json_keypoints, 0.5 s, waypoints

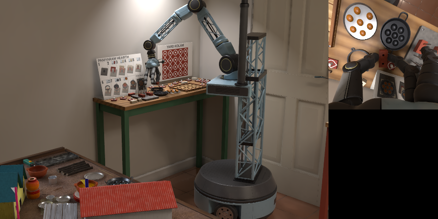R 649 -8 96, -21 6 -98, 12 99 4, 21, tips 0 -23 176, 30 106 171, 0 21 178, -30 106 170. Base. Camera -699 3164 770, 36 -90 -25, -93 -37 0
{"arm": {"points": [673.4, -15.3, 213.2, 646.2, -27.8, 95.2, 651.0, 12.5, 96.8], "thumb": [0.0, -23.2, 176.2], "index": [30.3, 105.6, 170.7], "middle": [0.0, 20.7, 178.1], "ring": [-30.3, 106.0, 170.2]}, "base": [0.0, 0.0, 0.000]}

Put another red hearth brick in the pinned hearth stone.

{"arm": {"points": [701.0, 107.4, 212.3, 675.0, 110.5, 94.5, 685.6, 133.8, 95.5], "thumb": [0.0, -19.1, 175.1], "index": [30.3, 105.9, 171.1], "middle": [0.0, 14.2, 176.2], "ring": [-30.3, 105.6, 170.5]}, "base": [-0.2, 0.0, 0.000]}
